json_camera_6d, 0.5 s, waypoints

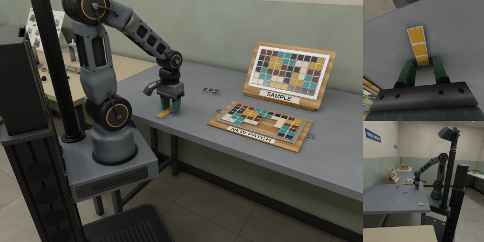R -41 -55 1067, 1 87 49, -78 -30 55, 41. Base. Camera 500, -1 -87 -50
{"arm": {"position": [-0.041, -0.055, 1.067], "rotation": [-0.624, 0.392, -0.676, -0.781, -0.302, 0.547], "gripper": 0.041}, "base": [0.000, 0.000, 0.000]}

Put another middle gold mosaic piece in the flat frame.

{"arm": {"position": [-0.042, -0.053, 1.067], "rotation": [-0.627, 0.392, -0.674, -0.779, -0.303, 0.549], "gripper": 0.000}, "base": [0.000, 0.000, 0.000]}
